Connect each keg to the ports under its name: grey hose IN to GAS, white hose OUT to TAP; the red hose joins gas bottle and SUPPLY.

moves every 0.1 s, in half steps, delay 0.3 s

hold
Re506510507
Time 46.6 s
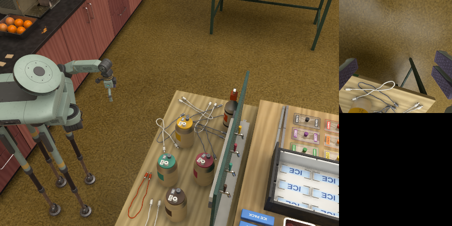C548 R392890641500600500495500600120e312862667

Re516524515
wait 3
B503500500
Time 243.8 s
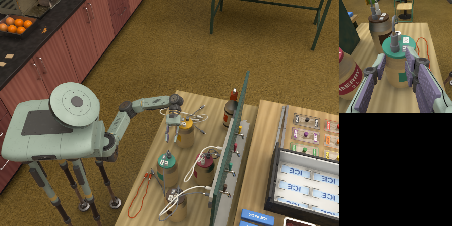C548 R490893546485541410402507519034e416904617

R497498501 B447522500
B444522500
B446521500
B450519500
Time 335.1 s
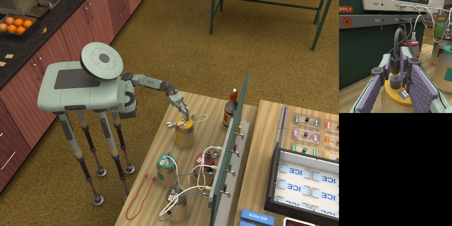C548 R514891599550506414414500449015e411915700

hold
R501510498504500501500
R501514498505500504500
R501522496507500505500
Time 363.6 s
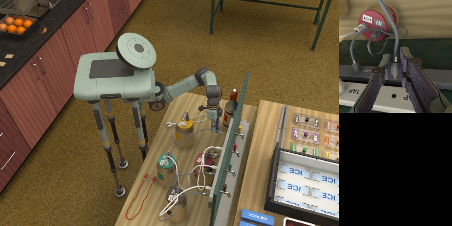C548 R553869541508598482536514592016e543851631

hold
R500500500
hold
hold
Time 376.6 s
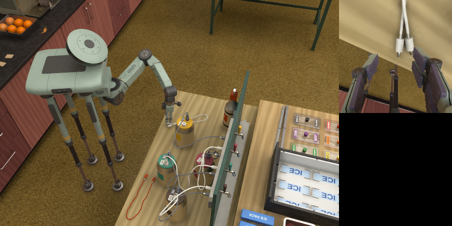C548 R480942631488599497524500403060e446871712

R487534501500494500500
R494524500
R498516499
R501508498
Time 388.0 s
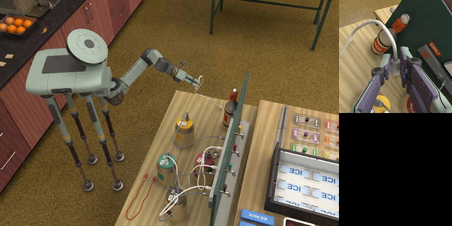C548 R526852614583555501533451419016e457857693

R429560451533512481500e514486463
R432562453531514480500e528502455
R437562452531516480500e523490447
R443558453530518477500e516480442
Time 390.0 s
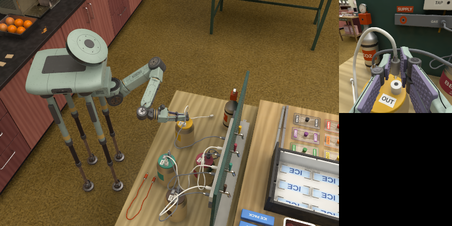C548 R508886584599512499498500400016e469857670

hold
hold
R501506498
R501512498
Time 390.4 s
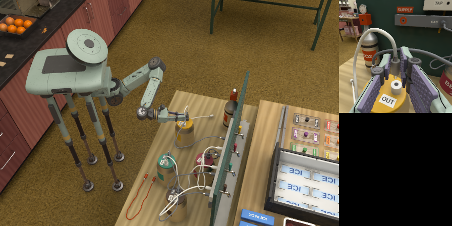C548 R508886584599512499499500400016e469857669

R501516498
R501518498
R500520500
R498516499
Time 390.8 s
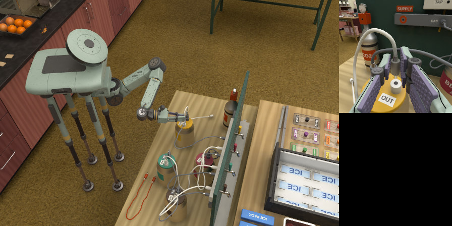C548 R508887583599512499499500400016e470857669

R498512499
R500510500
hold
hold
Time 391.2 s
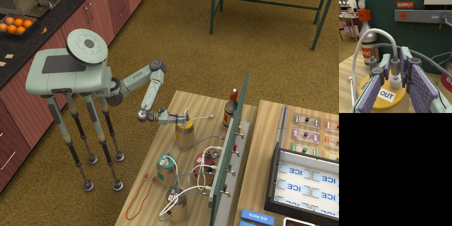C548 R508891583599512499499500400016e471859667

hold
hold
R502510501
R503516499500500504500
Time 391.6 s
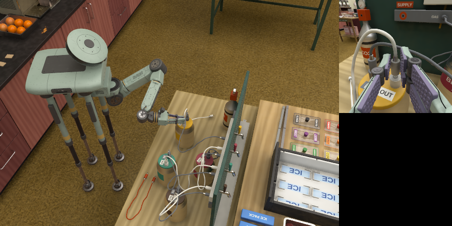C548 R508891583599511499499500400016e471859667

R504522500502500507500
R504528500501500509500
R504528500501500509500
R506534500500500511500
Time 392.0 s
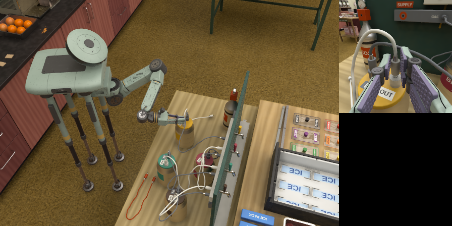C548 R508892583599512499499500400016e471860667

R506536500502500511500
R506532500
hold
R506530500502500511500
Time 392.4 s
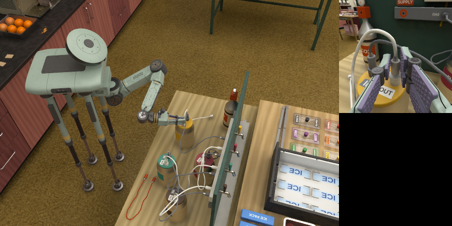C548 R508894583599514499499499400016e472861667

hold
hold
hold
R503514499502500505500
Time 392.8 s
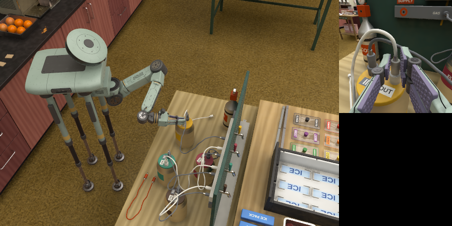C548 R508894583599513499499499400016e472861667

R500500500503500499500
R500496500
hold
hold
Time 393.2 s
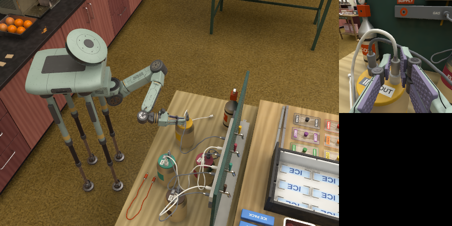C548 R508894583599513499499500400016e472861666

hold
R500498500501500498518
R502500501
R502502501500500500500
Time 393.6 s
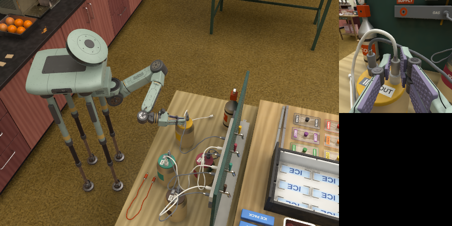C548 R508894583599513499499500400016e472861667

R499504502
R491500501
R483496500
R475494499
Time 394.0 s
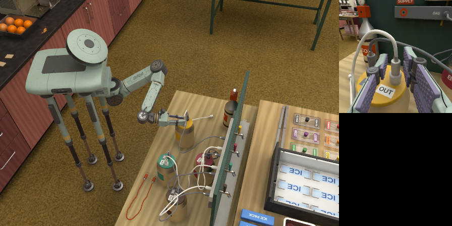C548 R508894583599513499499500400034e472861667

R472494500e497490490
R476494501
R481496499
hold
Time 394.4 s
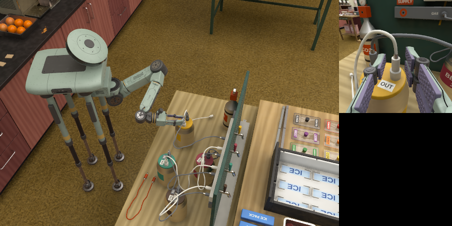C548 R503893583599513499499500400034e471859665

R498500499
hold
hold
hold
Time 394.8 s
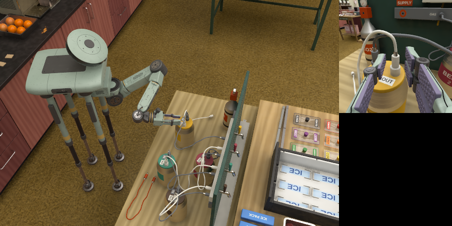C548 R500892583599513499499500400034e471859665

hold
hold
hold
hold
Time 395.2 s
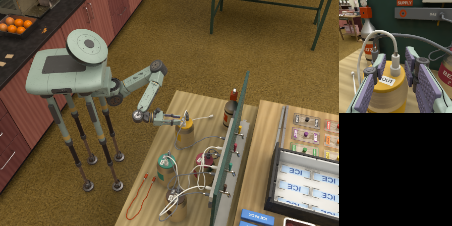C548 R500892583599513499499500400034e471859665

hold
R484490502502512507500
R468478505502524516500
R460462508506536524500
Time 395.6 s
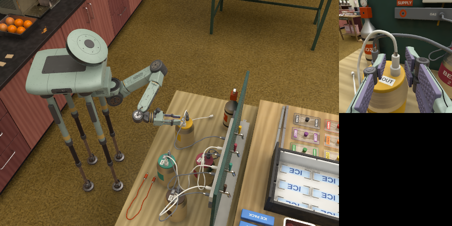C548 R501892583599513499499500400034e471859665

R458452510511544528500
R460444515515546529500
R465444519521546529516
R470446523525546529500
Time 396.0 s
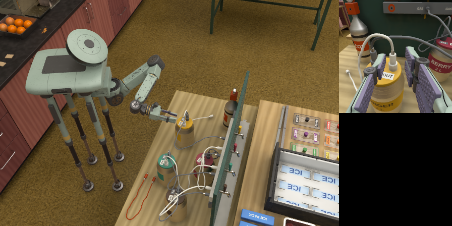C548 R492885585593530476474503403034e464860685

R473452526529544526500e477530543
R478460530535540522500e490516520
R482468536540538519500e496502505
R487478544543536516500
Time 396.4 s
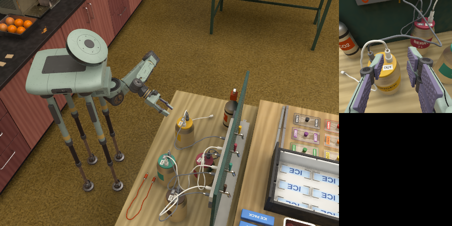C548 R485873590572554456443510418050e456868701

R492492550545532511500
R495510558545530506500
R499524564544528502500
R505534564539524498500
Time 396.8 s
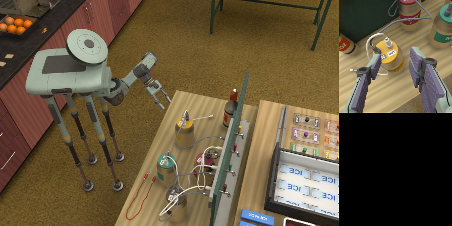C548 R482868599553574460422524442050e455867702

R507538554531518497500e477508526
R505536543522514498500e467498530
R504526529513508499500e474498522
R503514514506504500500
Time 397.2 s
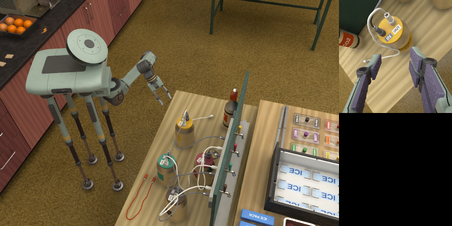C548 R482875612547584473414537466050e451869707

R502506505
hold
hold
B501500500
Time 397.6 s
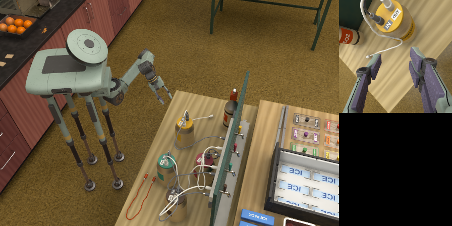C548 R483879616546585476413540472050e448869710

B507501500
B517503500
B528505500
R503502499500500500500 B539507500
B549509500
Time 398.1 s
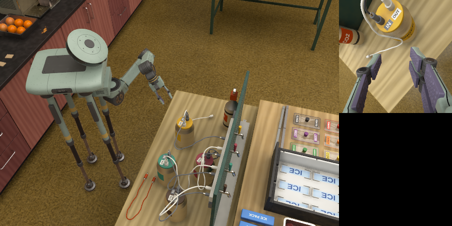C548 R484878616547585476413540472050e451869711

R502502501 B556511501
B561512501
B563512500
B564512500
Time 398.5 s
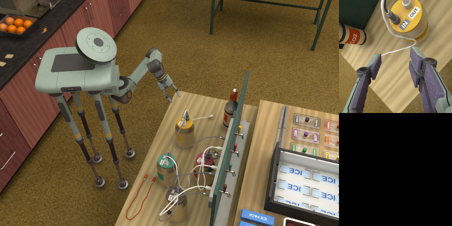C548 R503878620547585476413540472050e471869715

B561511500
B557511501
B551510501
B542508500
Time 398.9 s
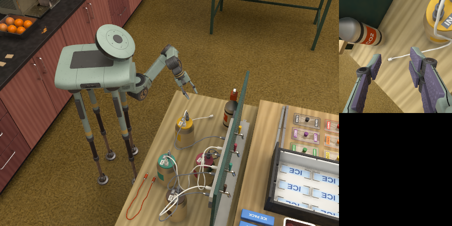C548 R530879627546585476413540472050e498869722

B534506500
B522504500
B511502500
hold
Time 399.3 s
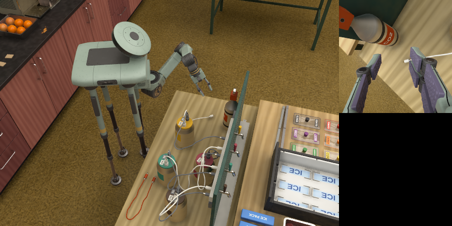C548 R551879632546585476413540472050e517869727

hold
hold
hold
R503516514504506500500
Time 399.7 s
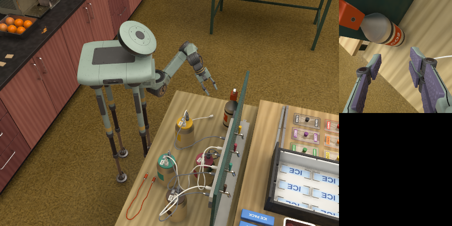C548 R555879633547585476413540472050e520869727

R506536528511512500500
R510558540515520499500e474538535
R513572545515528499500e460544543
R513578544514532503500e468560539
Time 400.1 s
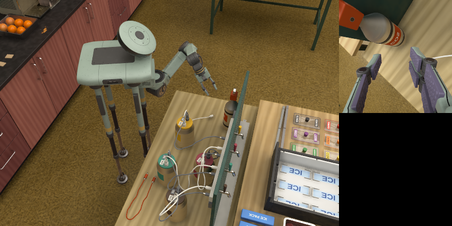C548 R556881635546586477412541475050e519873729

R514580537512536509500
R513578527510540512500
R510574519511542515500
R507568509513544518500
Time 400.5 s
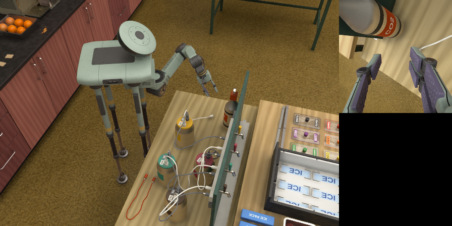C548 R559897644540589477409541499050e513885737

R506564500512546520500
R505558493514546518500e524496483
R502554488516546519500e530480477
R499550485517546517500e537476469
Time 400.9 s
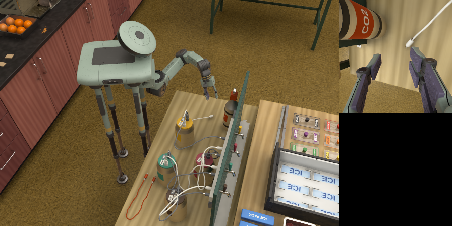C548 R561913648520594474409528532050e516897736

R496552481518546513500e536466469
R496550483518542509500e533472470
R495548485518536505500
R495540490513526501500
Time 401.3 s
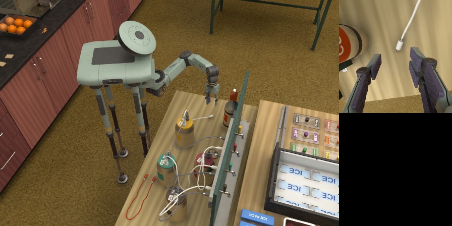C548 R561925645499598482424510564050e523892731

R494532493507516498500
R497518497503508499500
hold
hold
